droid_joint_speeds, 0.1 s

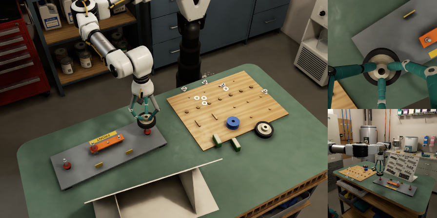R joints 94 78 -96 86 -89 87 -23, 489 -488 117, 0 1 -100, -85 -53 -1, 23, tips 0 -19 199, 15 8 199, -16 8 199. Torso joints 396. Base. Camera 1295 -774 1066, -62 28 -73, 44 90 -2

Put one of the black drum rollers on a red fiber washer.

[-0.03, 0.00, -0.06, 0.04, -0.06, -0.11, 0.06, 0.95, 0.000, 0.000, 0.000, 0.000, 0.000, 0.000, 0.000, 0.000, 0.000, 0.000, 0.000, 0.000, 0.00]
